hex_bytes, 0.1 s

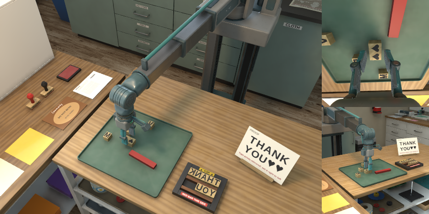R -134 950 718, 0 100 0, -48 0 -88, 40. Camera 997, 0 73 68, 100 0 0

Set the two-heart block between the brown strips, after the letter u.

7FF80380E800800800C50
